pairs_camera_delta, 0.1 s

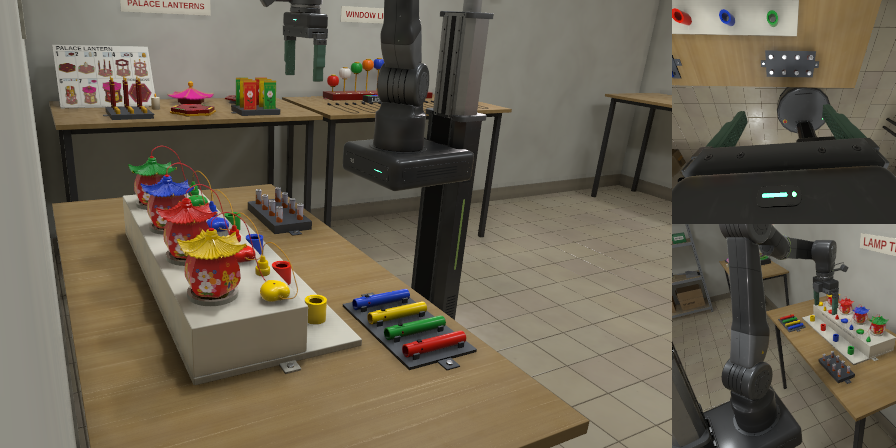R -70 -327 1244, -5 94 34, -54 -31 78, 110. Base. Camera 460, 5 -94 -34

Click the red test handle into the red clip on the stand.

position x=+0 y=+0 z=+0 rotation rx=-0.1 ry=+0.0 rz=+0.0 | base forward=+2 left=+23 turn_left=-2.5
